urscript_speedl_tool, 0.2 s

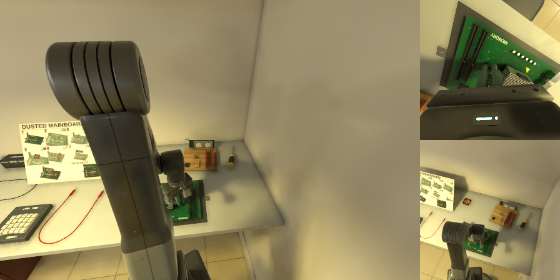R -125 607 423, 0 100 0, -77 0 -63, 8. Base. Camera 651, 0 57 82, 100 0 0

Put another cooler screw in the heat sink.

speedl(in_tool([-0.002, 0.003, 0.001, 0.01, 0.00, 0.27]), a=5)
rq_move(202)
set_base([0.000, 0.000, 0.00])
